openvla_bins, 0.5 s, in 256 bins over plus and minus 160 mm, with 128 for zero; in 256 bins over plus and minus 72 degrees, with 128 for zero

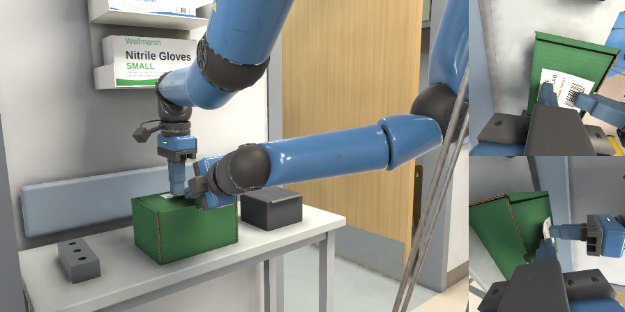R -89 77 812, -52 26 81, -24 -96 15, 0. L -129 74 866, 1 98 19, 58 15 -80, 0. Base. Camera 333, -3 -99 -16

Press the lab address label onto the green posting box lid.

128 128 128 128 128 128 0 128 131 129 128 128 128 0 128 128 128
